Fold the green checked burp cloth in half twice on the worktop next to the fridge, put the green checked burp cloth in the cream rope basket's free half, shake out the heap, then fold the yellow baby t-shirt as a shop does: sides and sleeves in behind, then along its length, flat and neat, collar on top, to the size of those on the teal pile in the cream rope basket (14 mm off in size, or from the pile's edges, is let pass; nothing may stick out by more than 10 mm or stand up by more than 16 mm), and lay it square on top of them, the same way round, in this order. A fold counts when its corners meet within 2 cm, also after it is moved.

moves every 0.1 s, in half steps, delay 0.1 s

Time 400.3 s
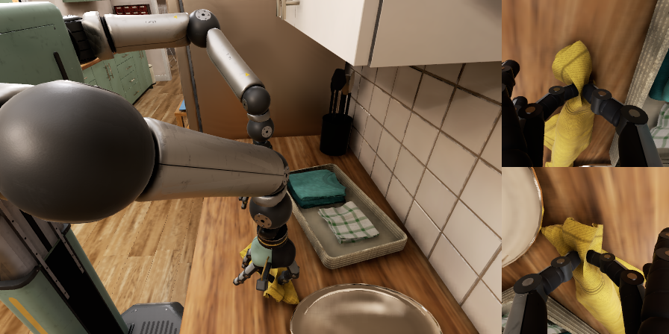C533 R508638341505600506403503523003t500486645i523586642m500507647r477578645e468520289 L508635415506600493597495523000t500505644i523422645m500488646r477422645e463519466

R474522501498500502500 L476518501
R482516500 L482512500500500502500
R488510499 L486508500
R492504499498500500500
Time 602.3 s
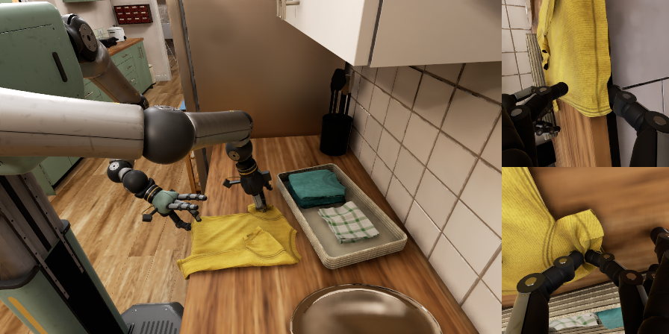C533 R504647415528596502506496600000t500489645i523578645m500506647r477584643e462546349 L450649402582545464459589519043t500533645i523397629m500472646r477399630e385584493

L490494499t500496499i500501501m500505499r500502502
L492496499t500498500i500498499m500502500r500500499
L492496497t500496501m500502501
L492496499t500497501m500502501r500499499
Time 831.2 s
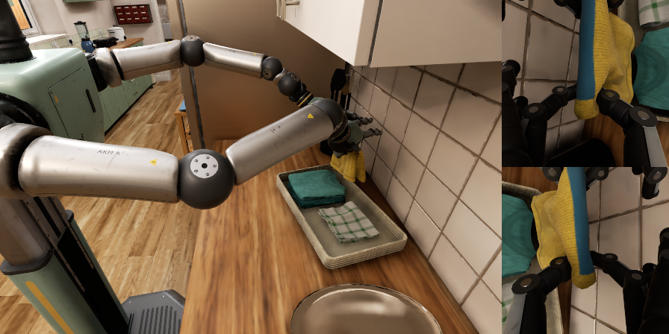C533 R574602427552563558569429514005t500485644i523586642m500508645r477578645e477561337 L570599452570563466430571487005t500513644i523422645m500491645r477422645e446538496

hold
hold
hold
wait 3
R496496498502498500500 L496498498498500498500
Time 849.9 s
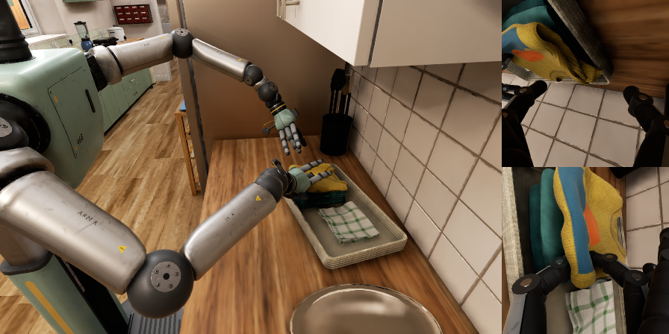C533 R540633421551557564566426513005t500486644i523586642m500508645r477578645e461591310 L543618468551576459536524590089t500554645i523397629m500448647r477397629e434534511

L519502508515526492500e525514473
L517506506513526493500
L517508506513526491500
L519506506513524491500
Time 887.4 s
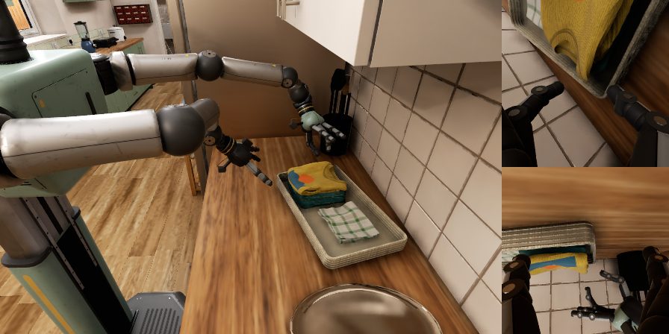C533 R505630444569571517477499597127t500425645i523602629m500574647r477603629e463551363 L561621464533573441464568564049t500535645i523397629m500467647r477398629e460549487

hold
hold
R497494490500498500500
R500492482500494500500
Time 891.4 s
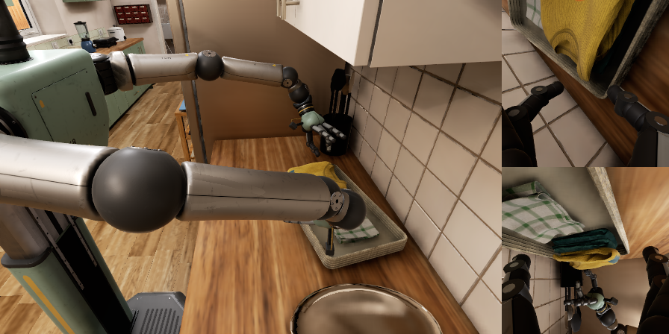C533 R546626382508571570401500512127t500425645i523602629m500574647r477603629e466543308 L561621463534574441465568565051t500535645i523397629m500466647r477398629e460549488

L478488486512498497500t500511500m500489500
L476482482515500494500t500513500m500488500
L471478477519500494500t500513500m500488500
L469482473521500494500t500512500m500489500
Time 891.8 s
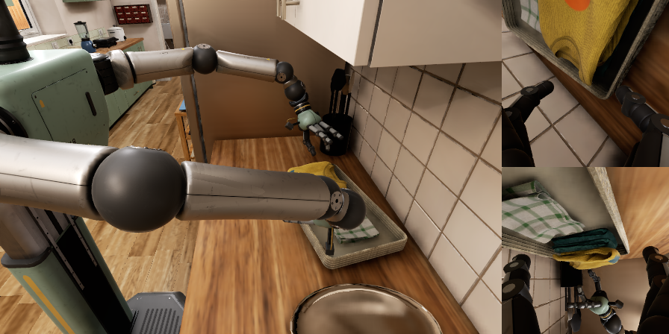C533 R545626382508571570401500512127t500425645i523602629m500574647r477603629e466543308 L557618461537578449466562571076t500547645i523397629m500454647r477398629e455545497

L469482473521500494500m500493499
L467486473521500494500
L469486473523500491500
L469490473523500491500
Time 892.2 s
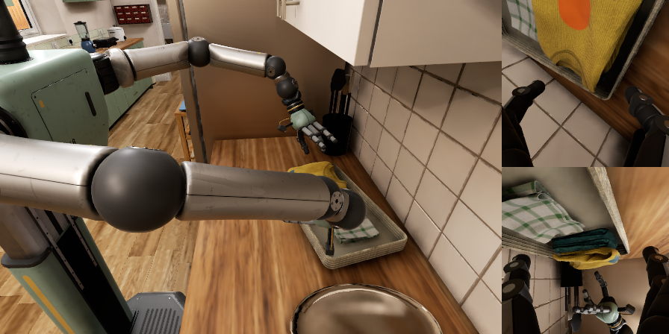C533 R545626382508571570401500512127t500425645i523602629m500574647r477603629e466543309 L551615456541583463469551580093t500556645i523397629m500445647r477398629e450541503

L467490471521500494500
L467494469521500494500
L467494471523500493500
L467496469522502496500
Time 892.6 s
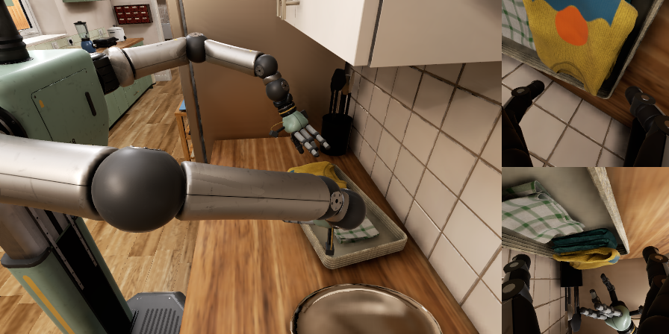C533 R545626382508571570401500512127t500425645i523602629m500574647r477603629e466543309 L545614450546586477471539588094t500557645i523397629m500445646r477398629e449537505

L466498467520504500500
L464502466519504504500
L460504462519504506500
L460506462517506506500
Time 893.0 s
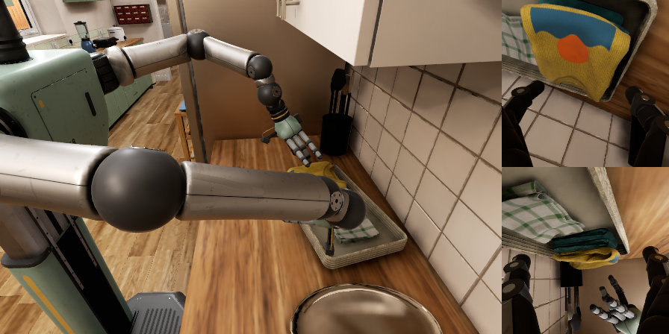C533 R545626382508571570401500512127t500425645i523602629m500574647r477603629e466543309 L538614443545589489473525593094t500557645i523397629m500445646r477398629e451534501

L459508460517506506500
L460510462517506506500
L462514464517506506500
L471518471517506506500
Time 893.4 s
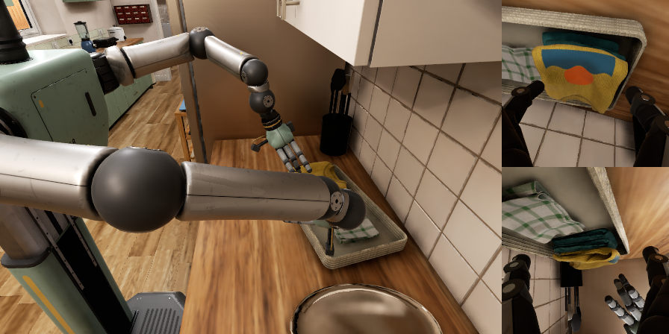C533 R545626382508571570401500512127t500425645i523602629m500574647r477603629e466543309 L529617435541591498477512597094t500557645i523397629m500445646r477398629e456532494

L476520479515506506500
L483526488513504505500
L489530495508502503500
L494536499
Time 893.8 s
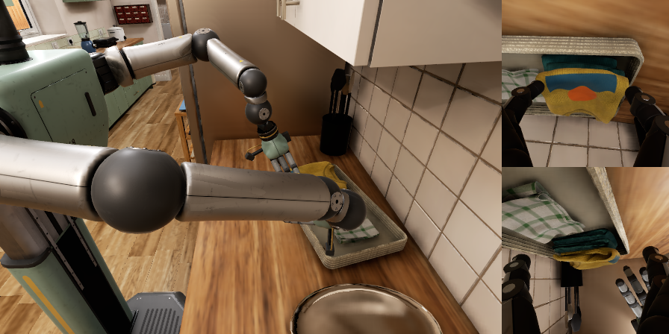C533 R545626382508571570401500512127t500425645i523602629m500574647r477603629e466543309 L525622431537593507480501598094t500557645i523397629m500445646r477398629e460532486

L496536498
L496530500
L498520500
hold
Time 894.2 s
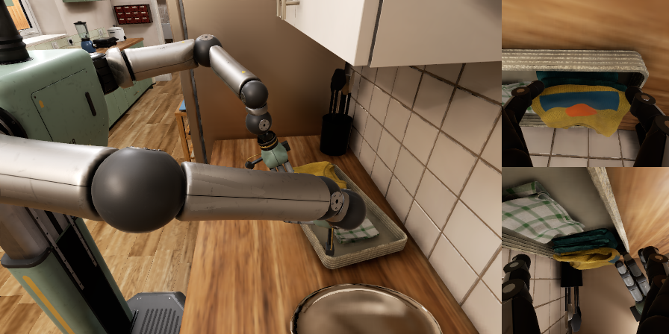C533 R545626382508571570401500512127t500425645i523602629m500574647r477603629e466543309 L525630431537593507480500598094t500557645i523397629m500445646r477398629e461537484

hold
hold
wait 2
L500498502
L500498504
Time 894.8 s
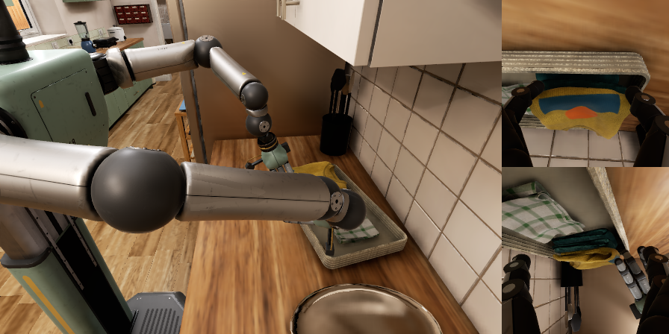C533 R545626382508571570401500512127t500425645i523602629m500574647r477603629e466543309 L525630431537593507480500598094t500557645i523397629m500445646r477398629e461537484

hold
hold
hold
L500500500
L504500500
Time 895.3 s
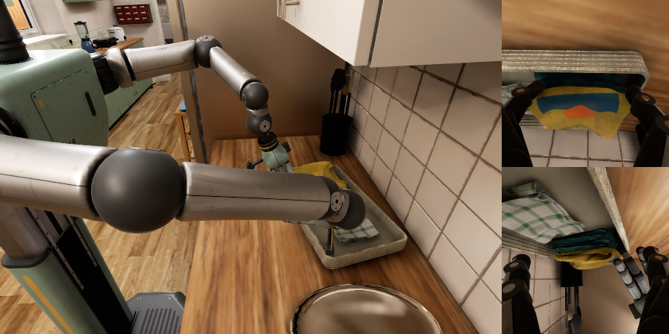C533 R545626382508571570401500512127t500425645i523602629m500574647r477603629e466543309 L525630432537593507480500598094t500557645i523397629m500445646r477398629e461537484

L506500499
L506498501
L506498501e503498492
L506498501e505498489
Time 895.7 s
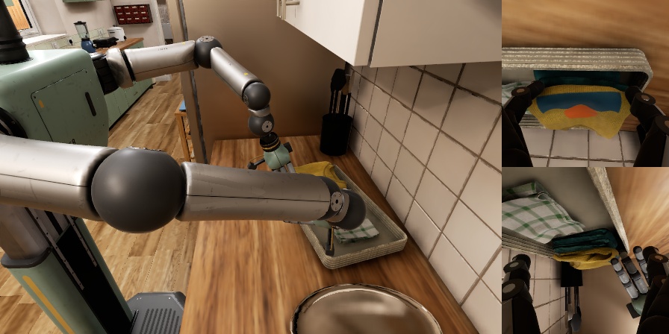C533 R545626382508571570401500512127t500425645i523602629m500574647r477603629e466543309 L527630432537593507480500598094t500557645i523397629m500445646r477398629e462538484

L506498501e503498492
L504498500e503500492
L504500500e503502492
L504500502e505508491
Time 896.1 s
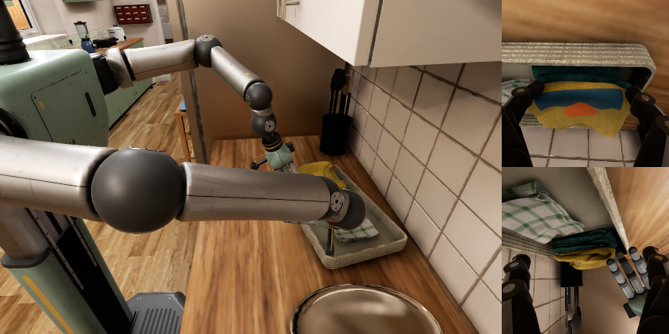C533 R545627382508571570401500512127t500425645i523602629m500574647r477603629e466543308 L529631432537593507480500598094t500557645i523397629m500445646r477398629e462537483

L504500502e503506494
hold
L500498500
hold
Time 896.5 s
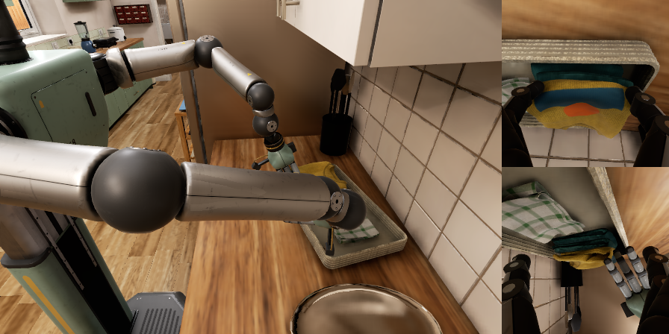C533 R545626382508571570401500512127t500425645i523602629m500574647r477603629e466543308 L530631432537593507480500598094t500557645i523397629m500445646r477398629e462537482

hold
hold
L494494499
L492490499
L490482499
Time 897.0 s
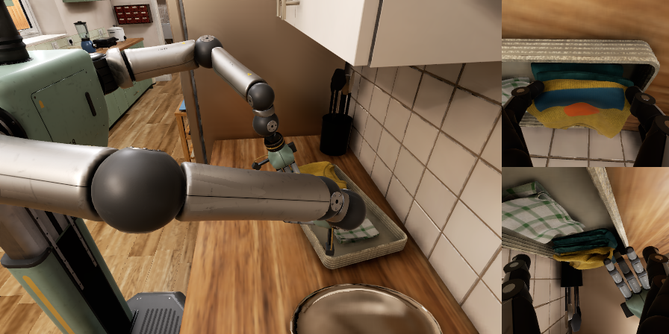C533 R545626382508571570401500512127t500425645i523602629m500574647r477603629e466543308 L530631432537593507480500598094t500557645i523397629m500445646r477398629e462537482

L492478499502502500500
L498468500
L504460500500500500500
L510462503
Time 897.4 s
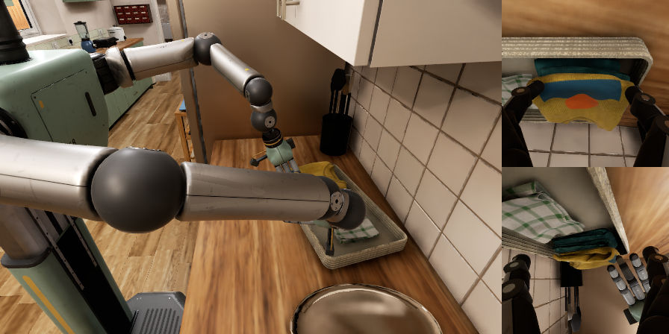C533 R545626382508571570401500512127t500425645i523602629m500574647r477603629e466543308 L529626432537593508481500598094t500557645i523397629m500445646r477398629e462534483

L517476504
L527486505
L535490506
L539494508
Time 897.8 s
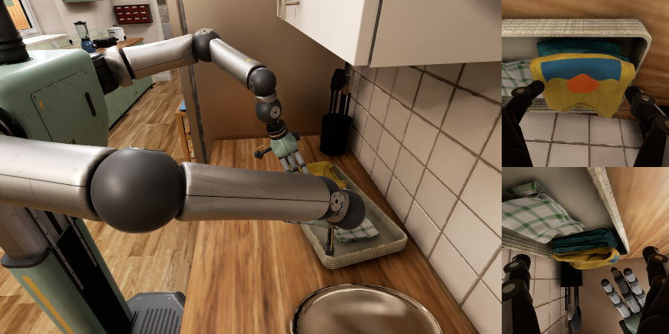C533 R545626382508571570401500512127t500425645i523602629m500574647r477603629e466543309 L533620433537593507481500598094t500557645i523397629m500445646r477398629e462532482

L543496509
L545498509
L545498511
L543500509
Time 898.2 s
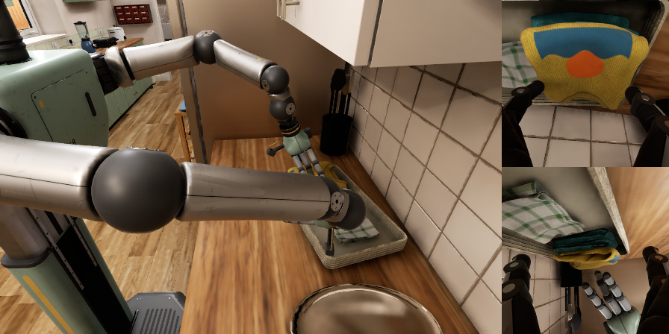C533 R545626382508571570401500512127t500425645i523602629m500574647r477603629e466543308 L543620435537593507481500598094t500557645i523397629m500445646r477398629e464533477

L543502509
L535508506
L525512505
L512516503
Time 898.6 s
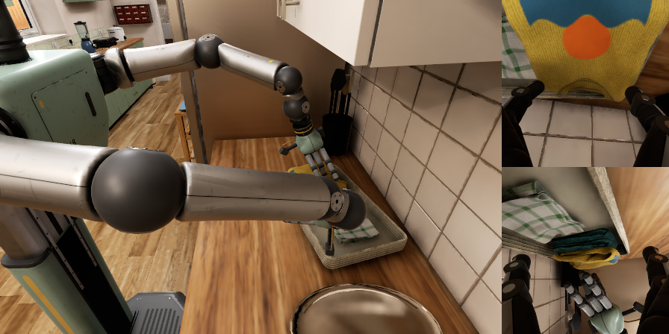C533 R545626382508571570401500512127t500425645i523602629m500574647r477603629e466543308 L552621437537593507481500598094t500557645i523397629m500445646r477398629e466535471

L504518502
L498516502e504508485
L496512500
hold
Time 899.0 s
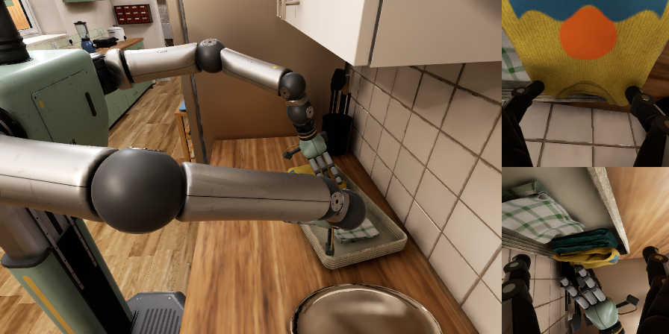C533 R545626382508571570401500512127t500425645i523602629m500574647r477603629e466543308 L554625437537593508481500598094t500557645i523397629m500445646r477398629e466538468

hold
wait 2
L498500502
L498502500
L496504500
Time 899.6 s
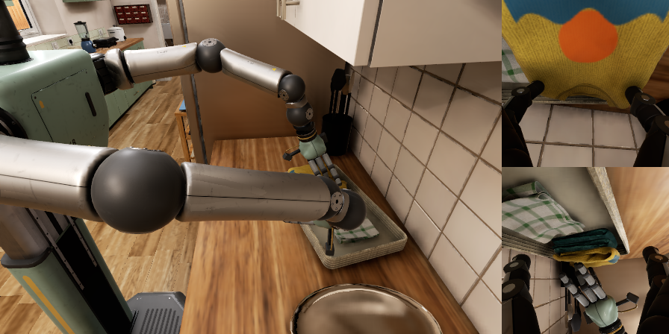C533 R545626382508571570401500512127t500425645i523602629m500574647r477603629e466543308 L555626437537593507481500598094t500557645i523397629m500445646r477398629e467538468

L496502500
L496502500
L496502500
L496504500
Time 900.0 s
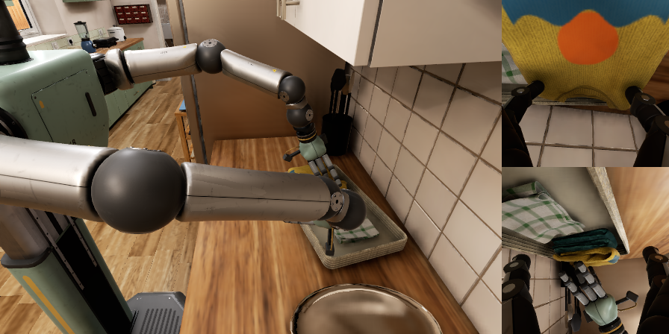C533 R545626382508571570401500512127t500425645i523602629m500574647r477603629e466543308 L555627437537593507481500598094t500557645i523397629m500445646r477398629e467538468

L496504500
hold
L498502500
L498502500
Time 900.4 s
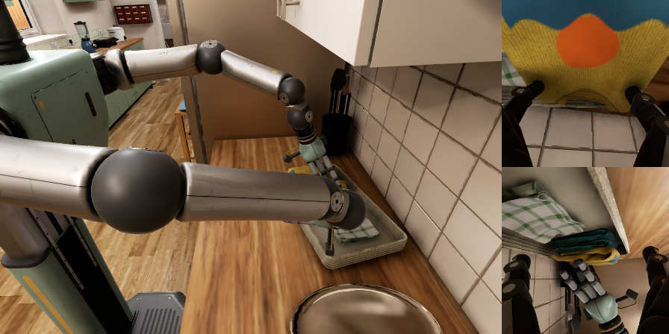C533 R545626382508571570401500512127t500425645i523602629m500574647r477603629e466543308 L554628437537593507481500598094t500557645i523397629m500445646r477398629e467539468

L496504500
L496502500
L496502500
L498502500
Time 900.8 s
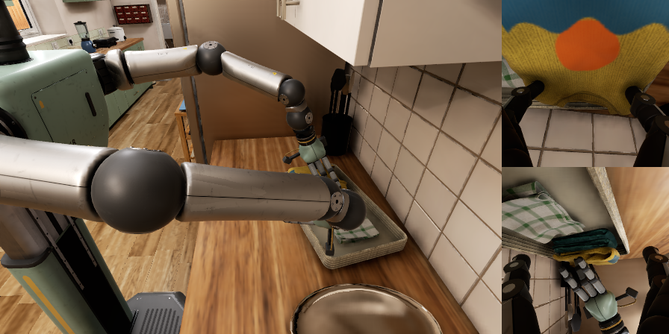C533 R545626382508571570401500512127t500425645i523602629m500574647r477603629e466543308 L554629437537593507481500598094t500557645i523397629m500445646r477398629e467539468

L498504500
hold
L496502500
L496502500
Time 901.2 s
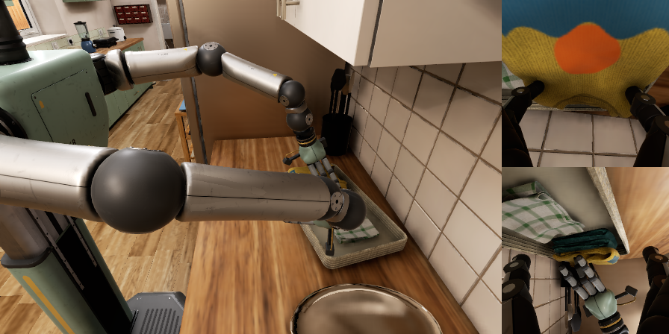C533 R545626382508571570401500512127t500425645i523602629m500574647r477603629e466543308 L555630437537593508481500598094t500557645i523397629m500445646r477398629e467540468

L496504500
L496504500
L496504500
L496504500t500500499
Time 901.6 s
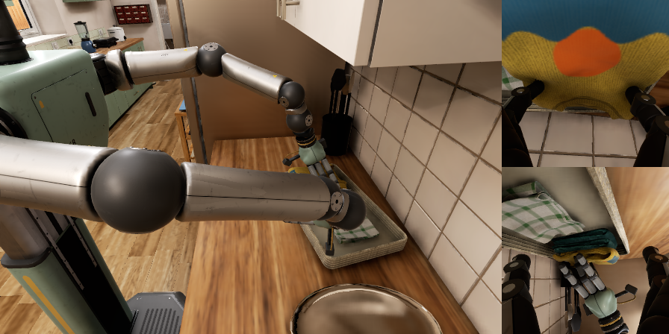C533 R545626382508571570401500512127t500425645i523602629m500574647r477603629e466543308 L555631437537593508481500598095t500557645i523397629m500445646r477398629e467541468

L496504500
L496504500
L496504500t500501500
L496498500
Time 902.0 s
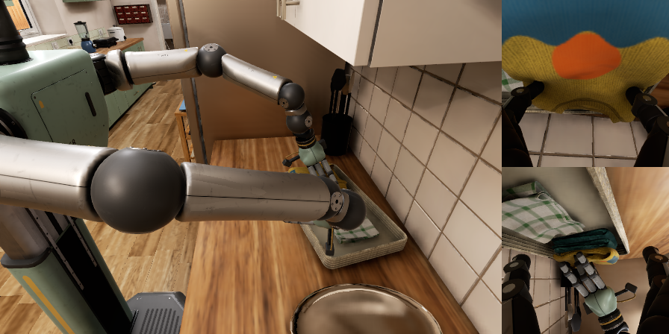C533 R545626382508571570401500512127t500425645i523602629m500574647r477603629e466543308 L554631437537593508481500598095t500557644i523397629m500444646r477398629e467541468

hold
L498498500
Lt500499501m500500501
hold
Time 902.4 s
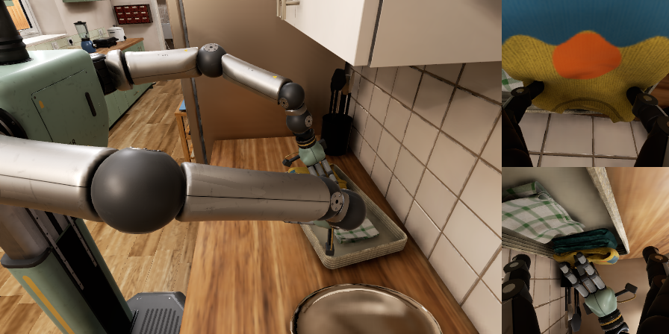C533 R545626382508571570401500512127t500425645i523602629m500574647r477603629e466543308 L555631437537593508481500598096t500558644i523397629m500444646r477398629e467541468

hold
hold
L500500500
Lt500497500i500501501m500503500
L502500502t500493500i500503503m500509500r500504503
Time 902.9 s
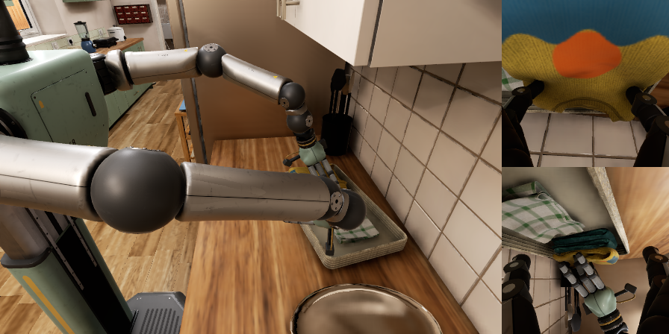C533 R545626382508571570401500512127t500425645i523602629m500574647r477603629e466543308 L555631437537593508481500598095t500558645i523397629m500444647r477398629e467541467

L502500502t500490500i500506505m500514500r500506505
L502500502i500507505m500511500r500506505
L502500502i500507505m500506500r500506505
L502500502i500506505r500506505
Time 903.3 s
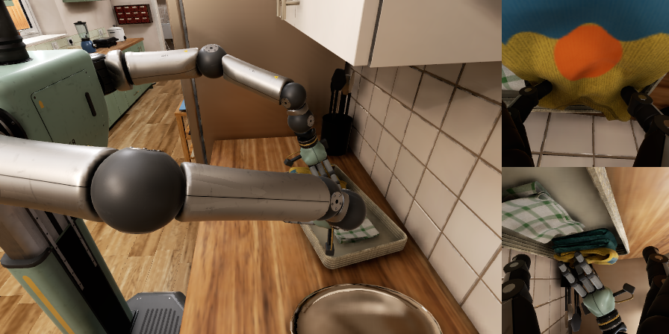C533 R545626382508571570401500512127t500425645i523602629m500574647r477603629e466543308 L556631437537593508481500598078t500551645i523404634m500455647r477403634e467541466

Lt500497500i500507504m500501500r500507505
Lt500497500i500504503r500502501
Lt500497500i500499499r500498498
Lt500497500r500497497
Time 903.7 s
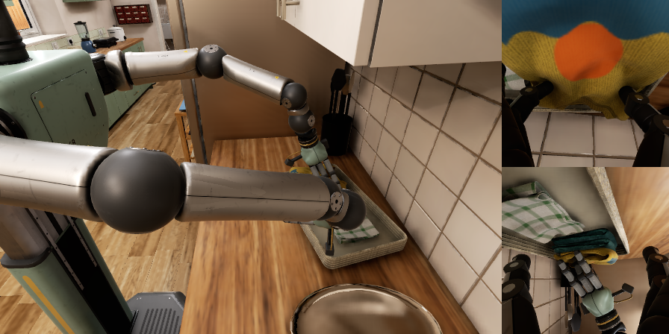C533 R545626382508571570401500512127t500425645i523602629m500574647r477603629e466543308 L556631437537593508481500598076t500549645i523410639m500455647r477409638e467542466

Li500495497r500496497
Li500495497r500496498
Li500496497r500496497
Li500496496r500497498
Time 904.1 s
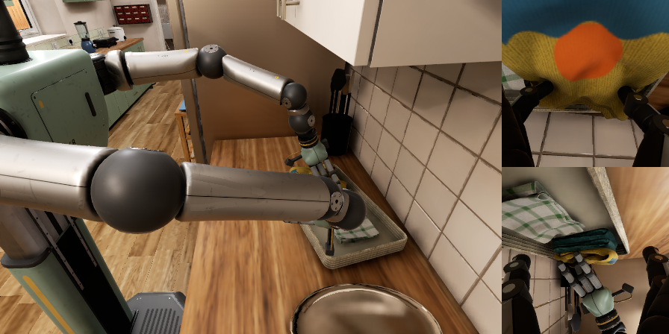C533 R545626382508571570401500512127t500425645i523602629m500574647r477603629e466543308 L556631437537593508481500598075t500548645i523404635m500455647r477404634e467542466

Li500496496m500500499r500498498
hold
Lr500499499
L498498500
Lm500501501r500499499
Li500495495r500499499
L498500500
hold
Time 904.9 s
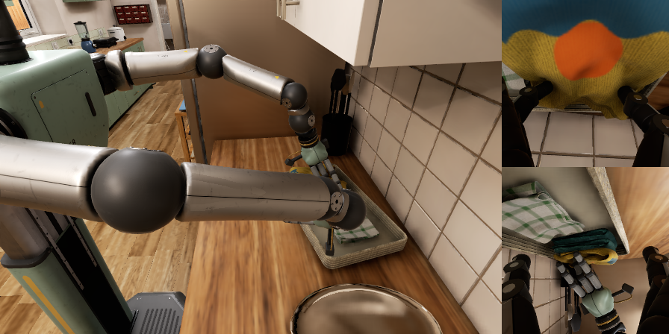C533 R545626382508571570401500512127t500425645i523602629m500574647r477603629e466543308 L556631437537593508481500598075t500548645i523404635m500455647r477400631e467542466

hold
Li500496497
Lt500499500m500499500r500499500
Lt500505500i500496497m500494500r500498499
Lt500510500i500496496m500489500r500498498
Lt500511500i500496497m500488500
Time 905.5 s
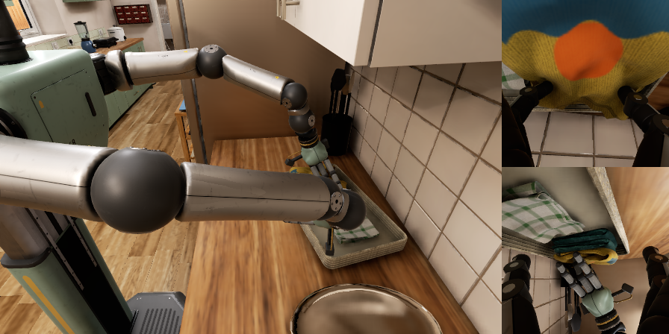C533 R545626382508571570401500512127t500425645i523602629m500574647r477603629e466543308 L556631437537593508481500598076t500548645i523401632m500454647r477399630e467542466

Lt500511500m500489500
Lt500509499m500492499r500496496
Lr500496496
Lt500505499m500496499r500496496
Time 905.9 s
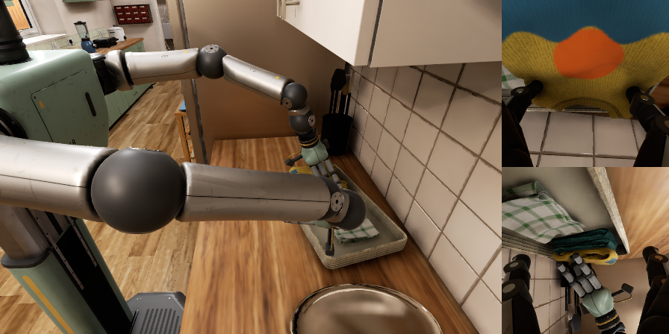C533 R545626382508571570401500512127t500425645i523602629m500574647r477603629e466543308 L557631437537593508481500598099t500559645i523398630m500442647r477401633e467542466

Lr500496496
Li500498498m500499499r500496496
Lt500501500r500496496
Lt500498500i500499499m500502500
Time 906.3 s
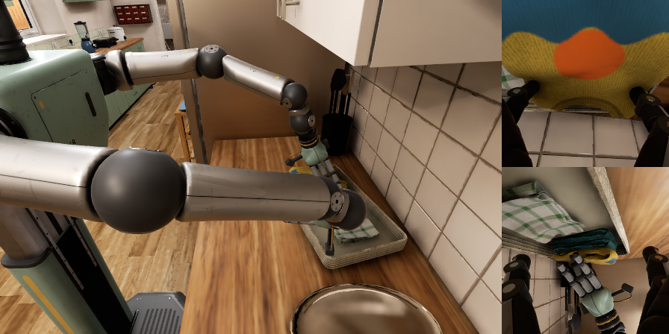C533 R545626382508571570401500512127t500425645i523602629m500574647r477603629e466543308 L557631437537593508481500598104t500562644i523399631m500440646r477401633e467542466

L494498501t500493501m500509502r500497498
Lt500489501i500503503m500514502r500501500
Li500506505m500514502r500504503
Li500508506m500509501r500506505
L496500500m500503500r500506505
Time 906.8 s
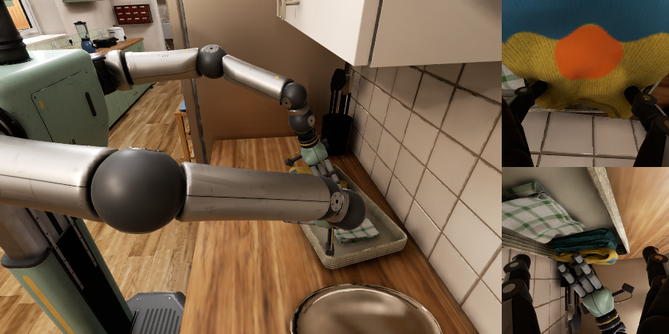C533 R545626382508571570401500512127t500425645i523602629m500574647r477603629e466543308 L556631437537593508481500598087t500554645i523402633m500450647r477403634e467542466

Lm500500499r500507505
L496500500i500502501r500501500
Lt500497500r500497498
Li500499499m500501500r500497498
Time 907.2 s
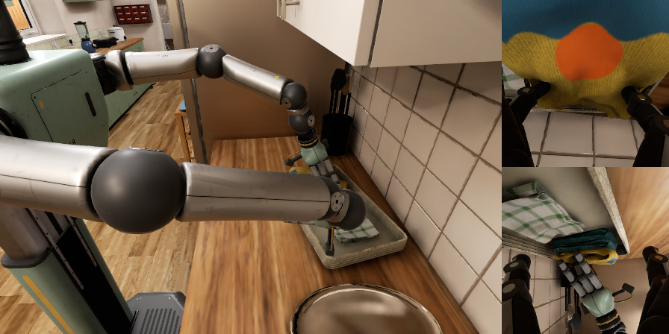C533 R545626382508571570401500512127t500425645i523602629m500574647r477603629e466543308 L556631437537593507481500598083t500552645i523408638m500451647r477410639e467542466

Li500497498r500498498
Li500495497r500497497
Li500495496r500497497
Lr500496497
